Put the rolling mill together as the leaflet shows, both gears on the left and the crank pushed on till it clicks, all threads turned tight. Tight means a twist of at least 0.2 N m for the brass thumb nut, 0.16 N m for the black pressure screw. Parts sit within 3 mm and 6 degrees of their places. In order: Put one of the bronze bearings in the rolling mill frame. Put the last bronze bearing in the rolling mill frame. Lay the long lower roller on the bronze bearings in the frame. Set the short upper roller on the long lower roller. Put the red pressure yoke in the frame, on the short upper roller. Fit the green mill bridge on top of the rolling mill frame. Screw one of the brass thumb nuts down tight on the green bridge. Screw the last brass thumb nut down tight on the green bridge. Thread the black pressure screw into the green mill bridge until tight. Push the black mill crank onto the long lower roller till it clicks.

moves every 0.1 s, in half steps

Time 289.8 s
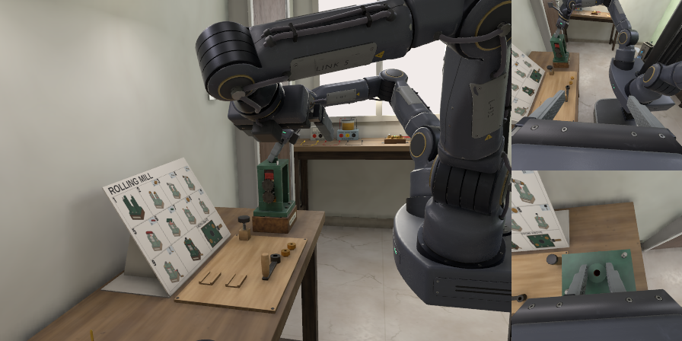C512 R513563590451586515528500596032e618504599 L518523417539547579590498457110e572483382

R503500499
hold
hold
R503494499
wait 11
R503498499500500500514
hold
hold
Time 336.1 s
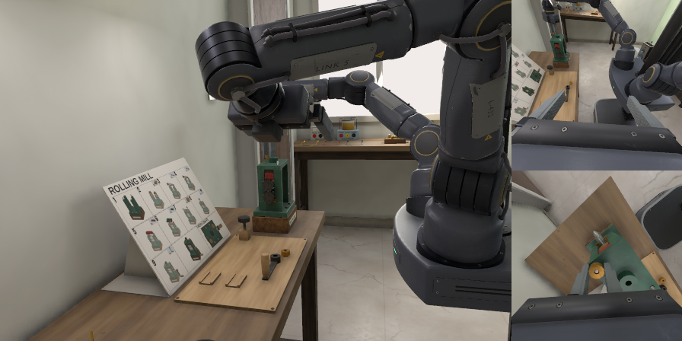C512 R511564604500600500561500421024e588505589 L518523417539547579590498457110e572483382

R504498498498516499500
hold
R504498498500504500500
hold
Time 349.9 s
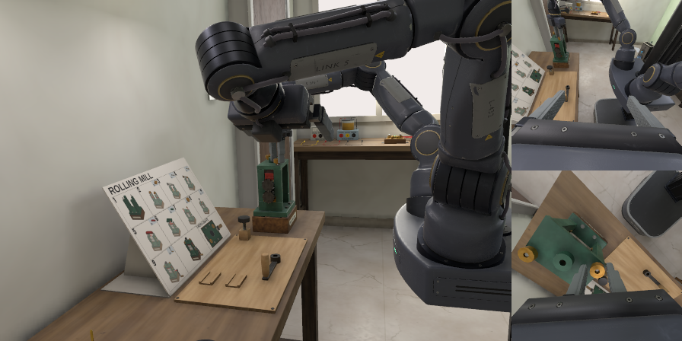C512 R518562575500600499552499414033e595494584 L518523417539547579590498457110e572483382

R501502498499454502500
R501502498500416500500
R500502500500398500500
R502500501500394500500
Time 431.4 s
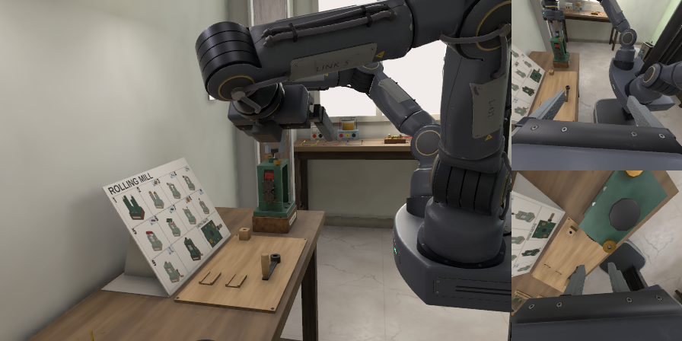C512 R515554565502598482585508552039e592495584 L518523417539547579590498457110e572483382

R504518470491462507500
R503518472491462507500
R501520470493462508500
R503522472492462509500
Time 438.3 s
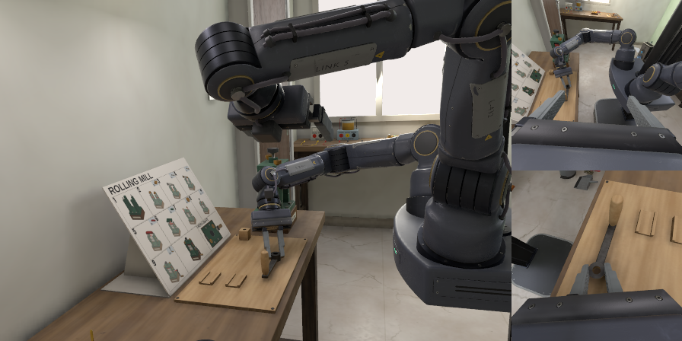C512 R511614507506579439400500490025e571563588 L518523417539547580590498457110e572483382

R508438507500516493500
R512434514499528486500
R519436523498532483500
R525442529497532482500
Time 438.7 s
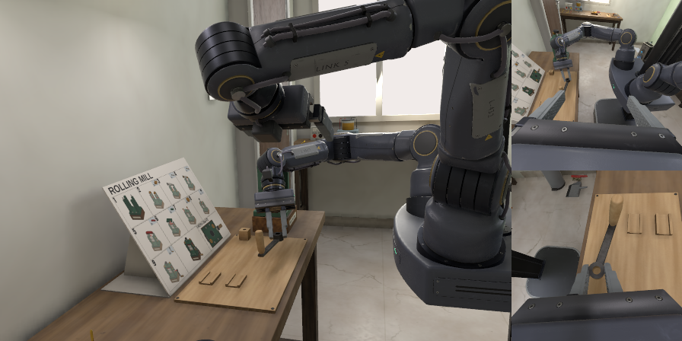C512 R514601511502579439401511510025e574554593 L518523417539547580590498457110e572483382

R529448533497534482500
R533454538497534482500
R538460541497532482500
R539464544497532482500
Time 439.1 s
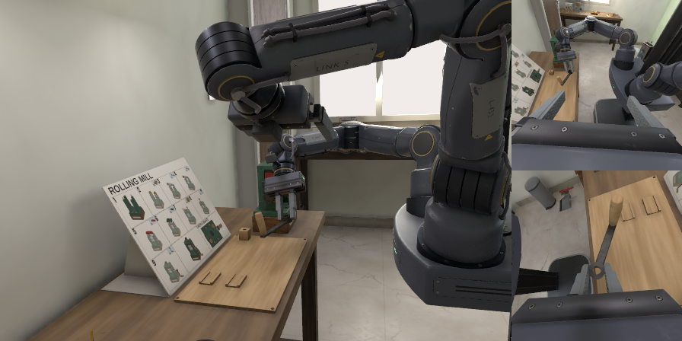C512 R521592519497578437409524534025e585546600 L518523417539547580590498457110e572483382

R540470547497532482500
R542474548497532482500
R543476549494532483500
R543478549494532483500
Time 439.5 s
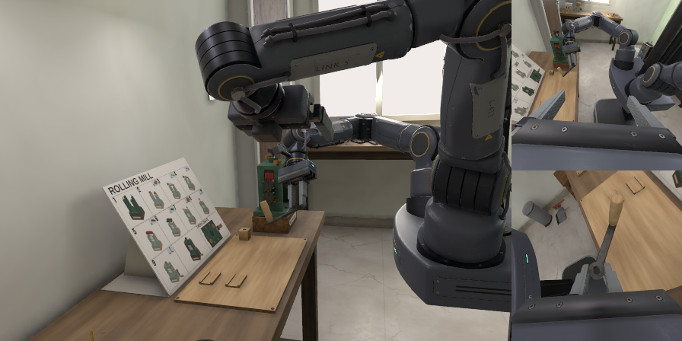C512 R530587529492577436425537554025e600539606 L518523417539547580590498457110e572483382

R543482549495532481500
R543482549495532481500e569486513
R543486549494530483500e573488510
R544488551492532482500
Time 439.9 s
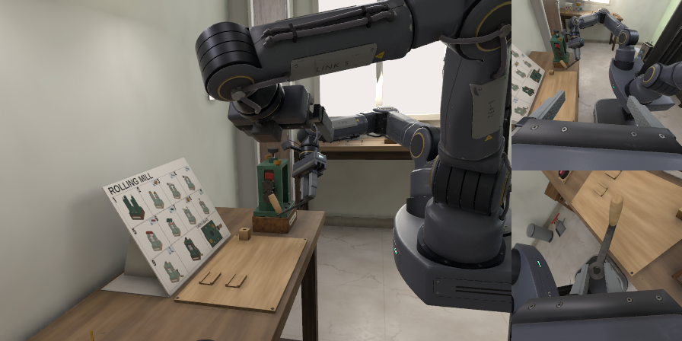C512 R539584540488576436446549568025e616535609 L518523417539547580590498457110e572483382

R542488550492532482500
R542488550492530482500
R542488550492530482500
R540490551491530481500
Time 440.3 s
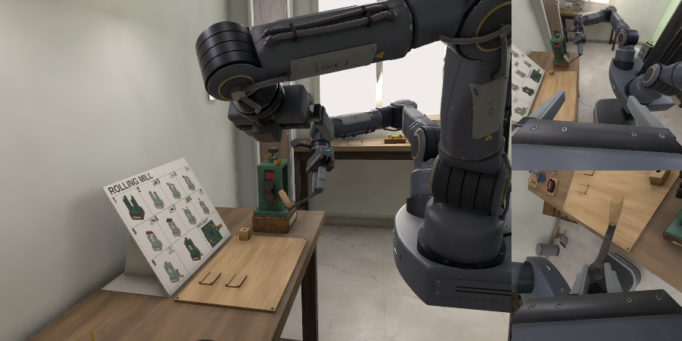C512 R548581551483574435471559575025e631530609 L518523417539547579590498457110e572483382

R538492555491532481500
R535492555490530482500
R533492559490530482500
R529494561491530481500
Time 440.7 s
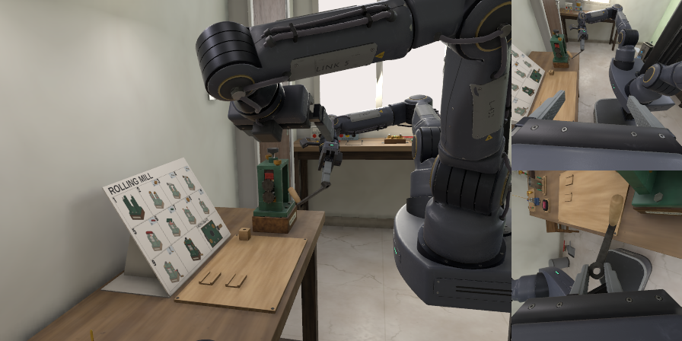C512 R555580564478572434498568574025e644527606 L518523417539547579590498457110e572483382

R526494562491530481500e536498491
R522496562490530482500e533520496
R516498563488530481500e522520499
R510500566488530481500e510510499
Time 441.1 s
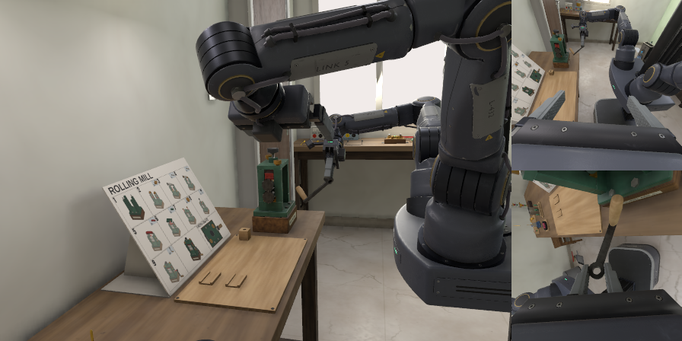C512 R559580578474570433525572565025e651528605 L518523417539547579590498457110e572483382

R503500567488528481500e502520504
R498502566488528481500e496526507
R490504564486528480500e483518509
R482506562486530480500e477526512
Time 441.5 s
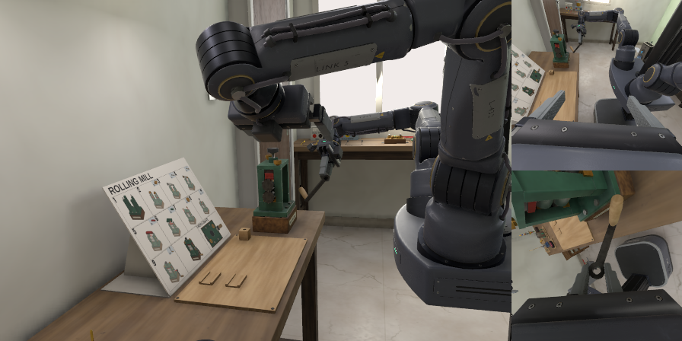C512 R557581593470567432549572549025e649532606 L518523417539547579590498457110e572484382

R474508559486528480500e471536513
R471510557486528480500
R466512554486528480500
R461510551485528482500e453536512
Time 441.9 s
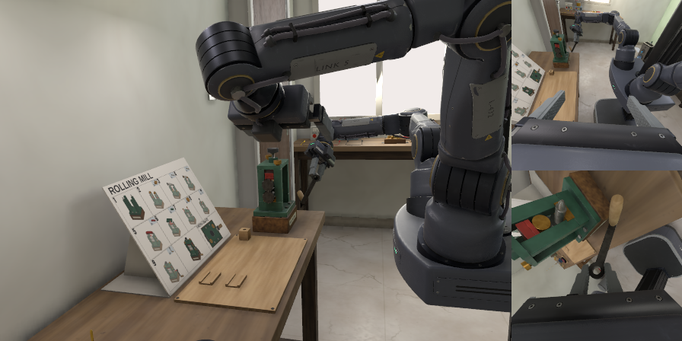C512 R550583605466565432568567529025e641538609 L518523417538547579590498457110e572483382

R456512551485528482500e446542512
R457514546483526481500e442526508
R455512545483526481500
R453512544484528479500
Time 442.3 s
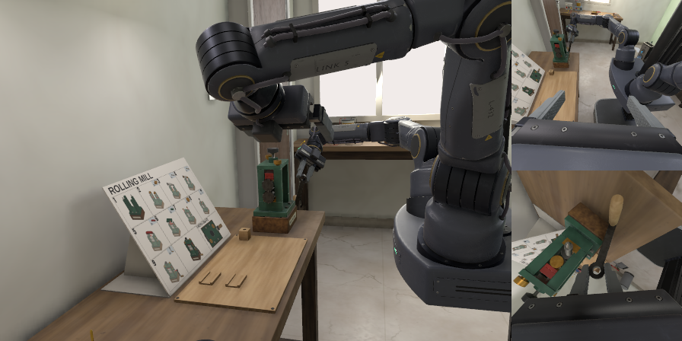C512 R540587616461561431581558506025e629545611 L518523417538547579591498458110e572483382

R451510541484528479500
R448512537483526481500e424534495 Le500500500
R444514528481526482500
R445514511481524482500
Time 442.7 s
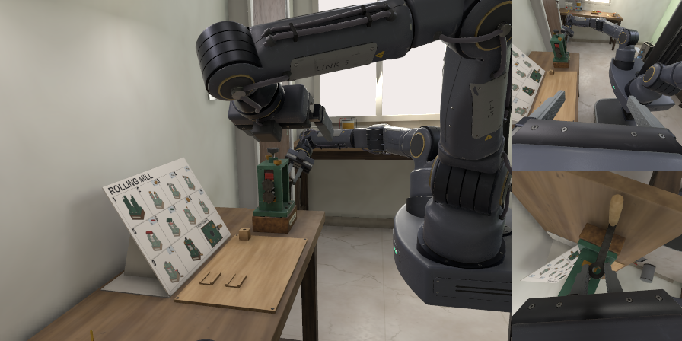C512 R529590623457558431588544482025e613550610 L518523417538547579591498458110e572483382

R457508491488516486500
R471502478495510492500
R490498482
hold
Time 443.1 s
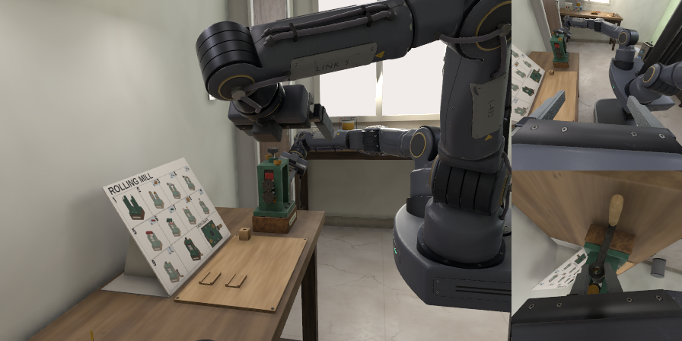C512 R523591620455557431589538475025e608551609 L518523417539547579590498457110e572483382

R503498499
hold
R499498497497500501500
R497498489495500501500
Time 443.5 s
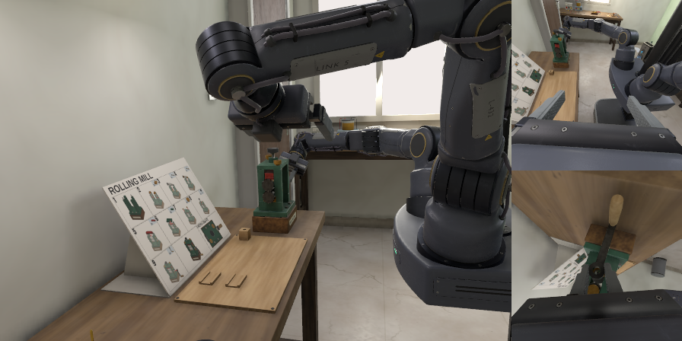C512 R523591620455556431589538474025e608552609 L518523417539547579590498457110e572483382

R496498484495500501500e503514499
R497498482496500502500e506518501
R497498482e509514501
R497498482e509508501
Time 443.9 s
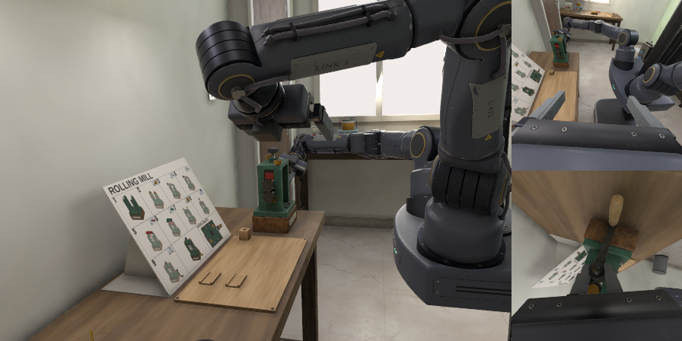C512 R522591616455554429588539473025e610555609 L518523417539547579590498457110e572483382

R497498485
R498498487
R499496490
hold
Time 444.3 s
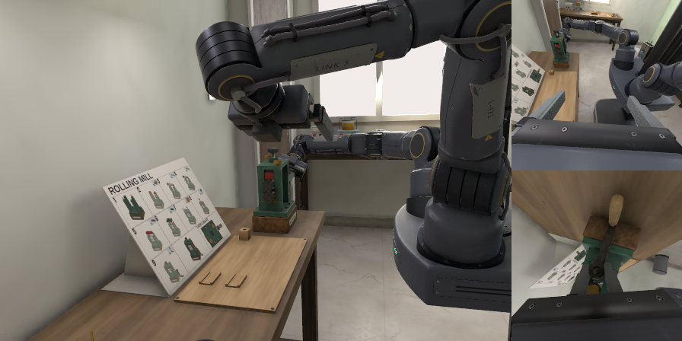C512 R521591614454554429588539473025e611555609 L518523417539547579590498457110e572483382

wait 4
R502496497
hold
hold
hold
R501498498
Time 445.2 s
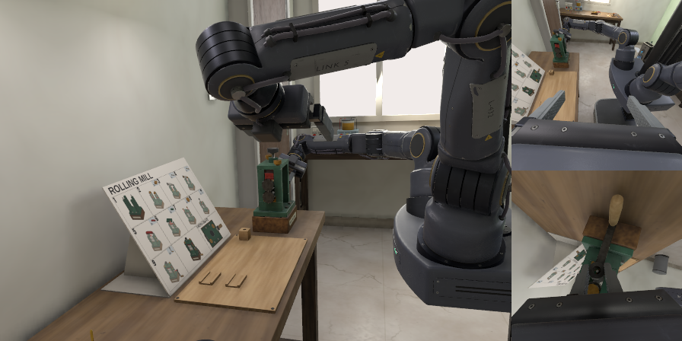C512 R521591613455554429588539473025e611555609 L518523417539547579590498457110e572483382

R500498496
R500498493
R499496490502500501500
R499496490
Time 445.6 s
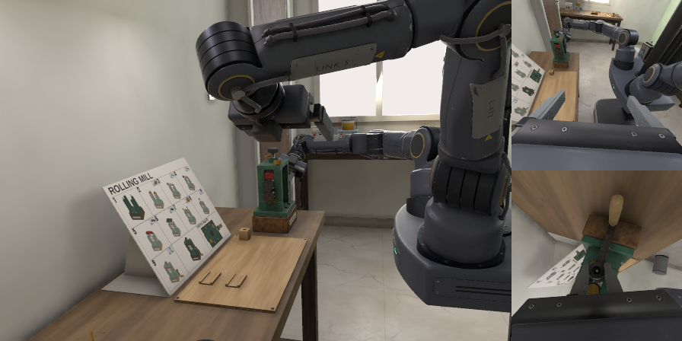C512 R521591612455555430588539474025e612555609 L518523417539547579590498457110e572483382

R499498490
R499498490
R499498490
R498496487
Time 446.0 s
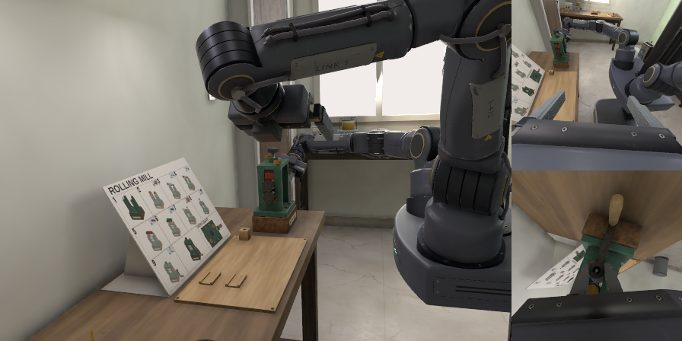C512 R520591611454556431588539474025e613554610 L518523417539547579590498457110e572483382

R496496486
R496496484
R495496481
R494496478
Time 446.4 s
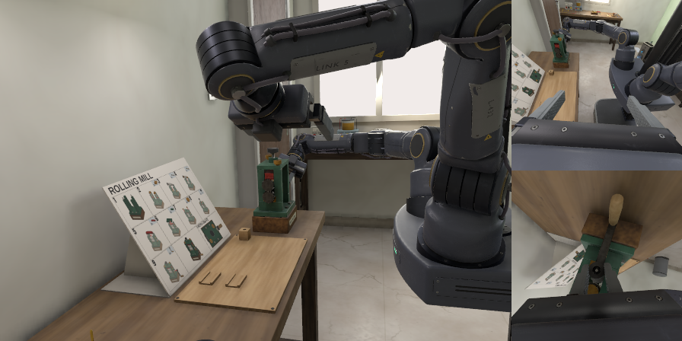C512 R520591611454556431588539474025e614554610 L518523417539547579590498457110e572483382

R494498478
R494498475
R493498473
R492498470
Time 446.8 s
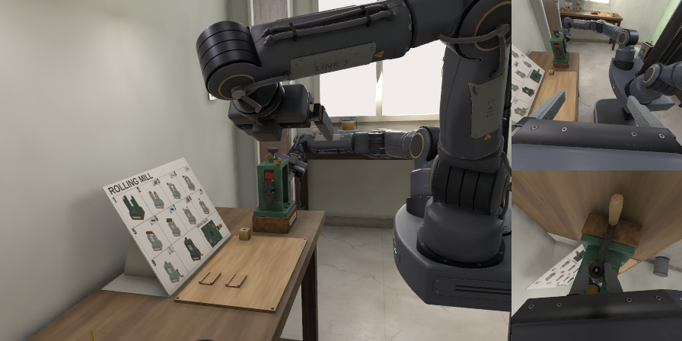C512 R520591611454556431588539473025e614554610 L518523418539547579590498457110e572483382

R491498467
R491498464
R490498462
R500496496500500500500
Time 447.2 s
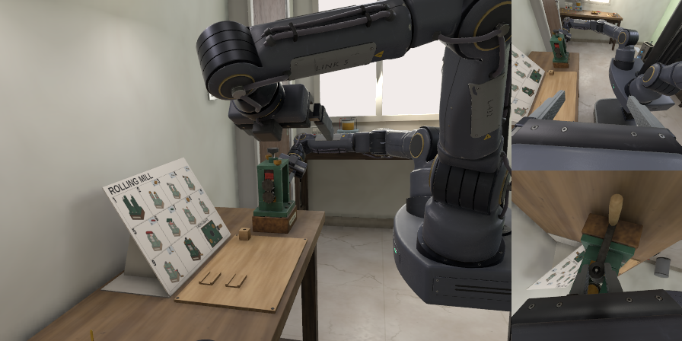C512 R520591611454556432588539473025e615554610 L518523418539547579590498457110e572484382

R500496496497498501500
hold
hold
hold
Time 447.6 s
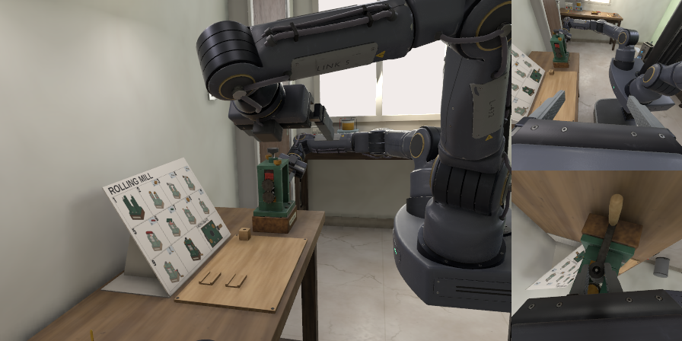C512 R520591611454556431588539473025e614554610 L518523417538547579591498458110e572483382

hold
R499498495496498502500
R499498497
R500498500496498502500
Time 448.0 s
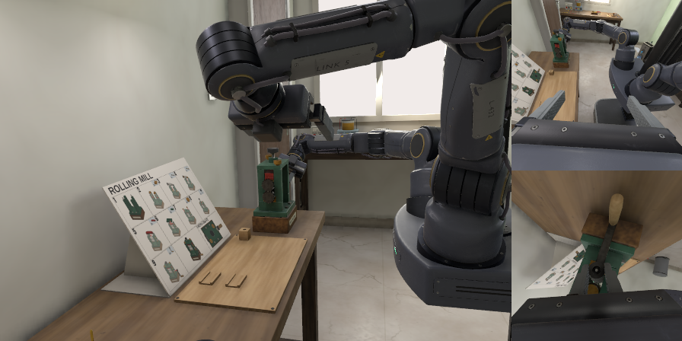C512 R520591611454556431588539473025e614554610 L518523417538547579590498458110e572483382

R501498503
hold
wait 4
R503498499500500500500
hold
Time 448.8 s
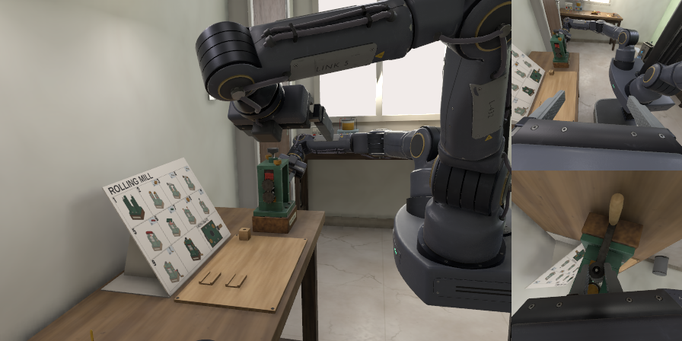C512 R520591611455555430588539474025e613555610 L518523417539547579590498457110e572483382

hold
hold
R502498501500500500514
hold
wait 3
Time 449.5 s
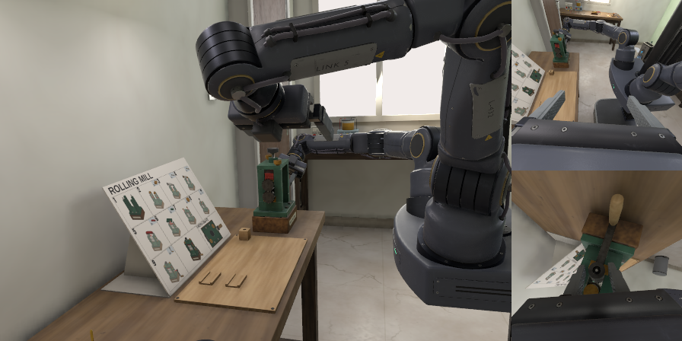C512 R520591611455555430588539474039e613555610 L518523417539547579590498457110e572483382

hold
R505496503
R513486517
R523474532499502502500
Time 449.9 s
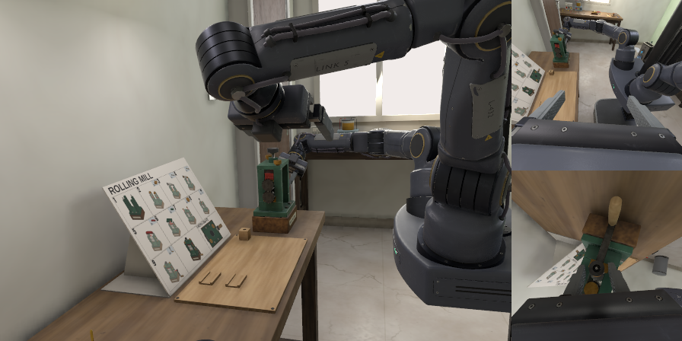C512 R522589614454555430588539473039e613554610 L518523417539547579590498457110e572483382

R531462542
R543452541500500500531
R557436529
R571426514
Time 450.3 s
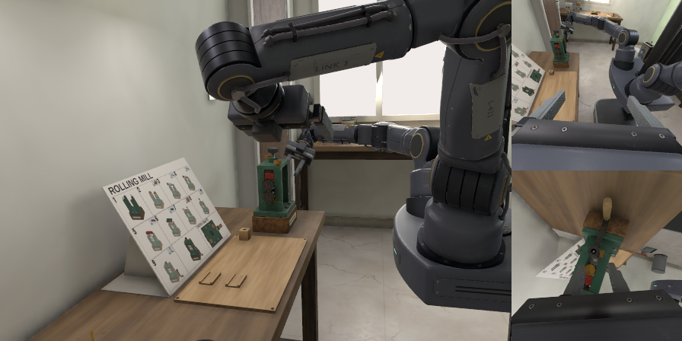C512 R532578621454555430588540473039e617548610 L518523417539547579590498457110e572483382

R576424501
R565434492
R547452491
R530470492
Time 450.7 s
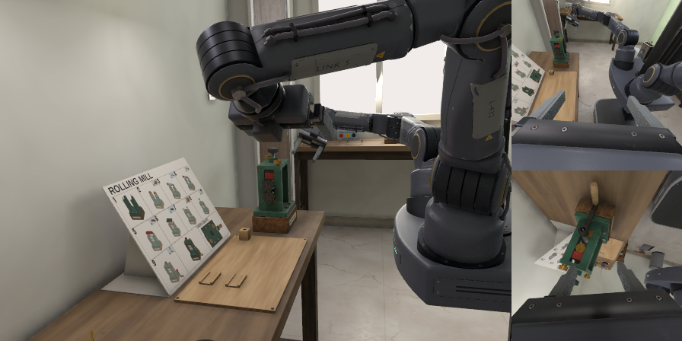C512 R544566620454555430588540473070e630541611 L518523417539547579590498457110e572483382

R514486496
hold
hold
hold
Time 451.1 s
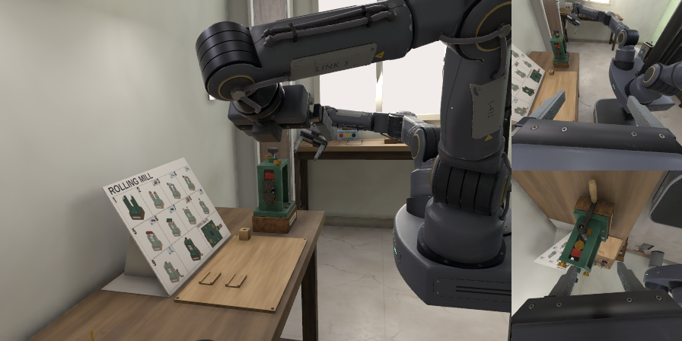C512 R545565620454555430588539473070e632540610 L518523417539547579590498457110e572483382

hold
hold
hold
hold
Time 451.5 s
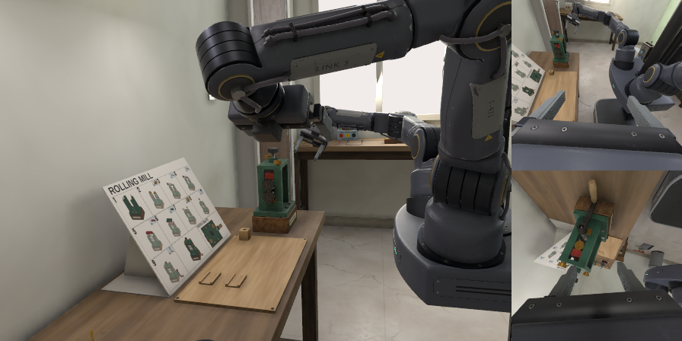C512 R545565620454555430588539473070e631540610 L518523417539547579590498457110e572483382

hold
hold
hold
hold
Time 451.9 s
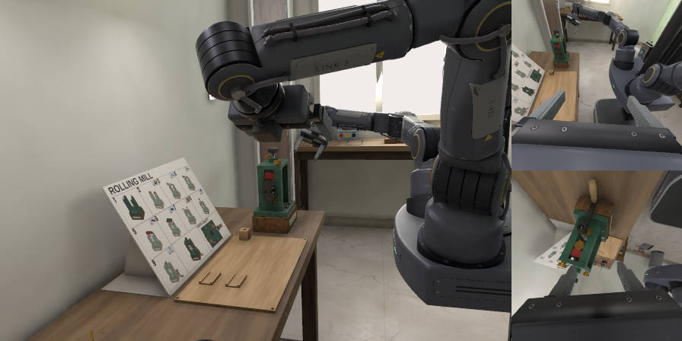C512 R545565620454555430588539473070e631540610 L518523417539547579590498457110e572483382

done
